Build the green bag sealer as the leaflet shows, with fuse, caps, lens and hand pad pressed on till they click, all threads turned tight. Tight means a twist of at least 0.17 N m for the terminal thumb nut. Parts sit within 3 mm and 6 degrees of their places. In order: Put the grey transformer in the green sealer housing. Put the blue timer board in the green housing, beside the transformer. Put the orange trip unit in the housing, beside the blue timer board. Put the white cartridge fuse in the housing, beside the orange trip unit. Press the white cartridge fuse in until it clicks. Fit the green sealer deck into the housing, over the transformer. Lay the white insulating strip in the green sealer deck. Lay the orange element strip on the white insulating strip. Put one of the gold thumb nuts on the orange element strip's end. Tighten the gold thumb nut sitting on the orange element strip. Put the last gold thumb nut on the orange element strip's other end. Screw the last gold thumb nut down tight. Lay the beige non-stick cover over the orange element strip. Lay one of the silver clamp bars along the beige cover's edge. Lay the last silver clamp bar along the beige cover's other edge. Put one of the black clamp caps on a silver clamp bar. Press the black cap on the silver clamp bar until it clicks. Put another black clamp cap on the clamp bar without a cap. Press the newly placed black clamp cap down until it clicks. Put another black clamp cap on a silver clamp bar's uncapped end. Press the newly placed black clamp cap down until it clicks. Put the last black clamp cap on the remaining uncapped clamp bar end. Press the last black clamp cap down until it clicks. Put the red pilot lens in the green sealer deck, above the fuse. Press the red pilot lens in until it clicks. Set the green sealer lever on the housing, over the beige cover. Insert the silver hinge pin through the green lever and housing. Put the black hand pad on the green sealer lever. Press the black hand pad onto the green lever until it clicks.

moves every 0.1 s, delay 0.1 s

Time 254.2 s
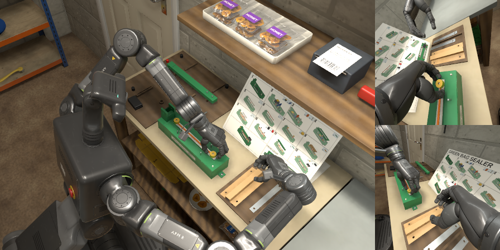C550 R561763411453585523517483597035t515522624i521572625m504572625r488573622l472574609e523742328 L524778442499600501404499529031t515477624i524430625m506430625r490460566l479461560e450689494

L499501501500448499500t500497500i500502500m500502500e520515486
L500501500500443499500t500495500i500507500m500508500e531530491
L499501499500442499500t500495500i500509500m500510500e537540489
L498500499500450500500t500495500i500504500m500505500e534541490
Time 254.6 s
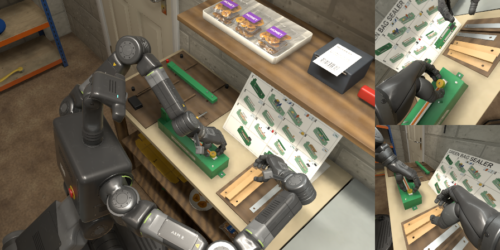C550 R561763411453585523517483597035t515522624i521572625m504572625r488573622l472574609e524742328 L524779442499600500408500460027t515474624i524433625m506432625r490460566l479461560e456693486

L497501499500461500500t501500500i500501500e528539492
L498500500499478500500t501495499i499501500m500501499l500500499
L498500500t501490497i499504499m500505498r500500497l500500497
Lt501487496i499506498m500505498l501500497
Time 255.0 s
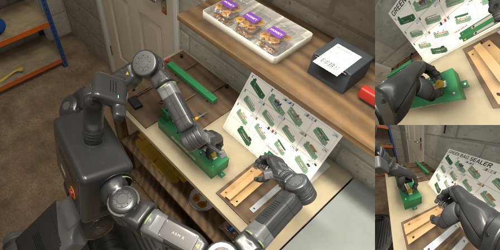C550 R561763411453585523517483597035t515522624i521572625m504572625r488573622l472574609e524742328 L525779442500600500442500418020t515472624i524437625m506437625r490460566l479461560e467706483

L498499500500500501500t501490497i499504498m500503498r500500497
Lt501490498i499506499m500505499r500500497l501499498
Li499506499l501500498
L498499501500502500500t501488497i499507498m500506498r500500497l500500498e502504502
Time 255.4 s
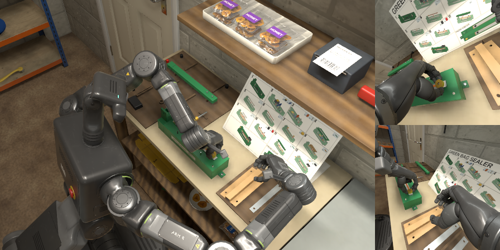C550 R561763411454586523517483597035t515522624i521572625m504572625r488573622l472574609e523742328 L524779441499600500443500418017t515470624i524437625m506438625r490460562l479460556e467706483

L498499500500506500500r500500497l500500498e502507508
L499499500500511500500t501487496l500500498e502510513
L499499500500516500500t501486496i499507498m500506498r500499497l500499498e501511517
L499499499500519500500i499508498l500499498e501515521
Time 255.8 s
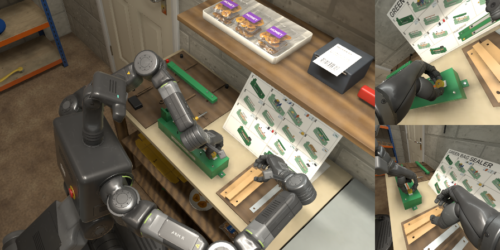C550 R561763411454585523517483597035t515522624i521572625m504572625r488573622l472574609e523742328 L524779442499600500437500422016t516470624i524437625m506439625r491460559l479460554e467708486

L499499499499520499500t500484495i499509497m500507497e501518523
L499499499499520499500t500483494i498510497m500508496r499499499l500499499e501519524
L499499499500520500500t499482494l500499499e499520523
L499499498500520500500r499498499e500522520
